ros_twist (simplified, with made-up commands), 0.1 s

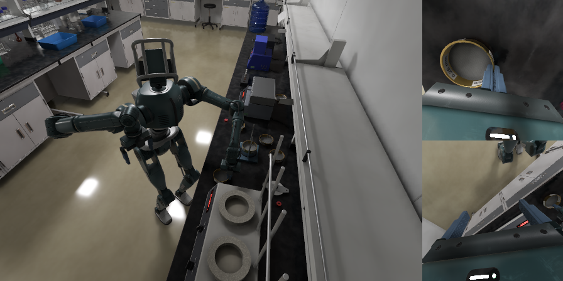R 274 -314 343, 0 0 -100, 0 100 0, 110. L 515 75 25, 0 0 -100, 87 50 1, 3. Base. Camera 938 -614 1070, -47 56 -69, 74 67 4

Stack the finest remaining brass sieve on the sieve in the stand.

right_twist: {linear: {x: 0.000, y: 0.000, z: 0.000}, angular: {x: 0.00, y: 0.00, z: 0.00}}
right_gripper: {position: 0.110}
left_twist: {linear: {x: -0.010, y: 0.028, z: 0.122}, angular: {x: 0.00, y: 0.00, z: 0.00}}
left_gripper: {position: 0.000}
cmd_vel: {linear: {x: 0.000, y: 0.000}, angular: {z: 0.00}}
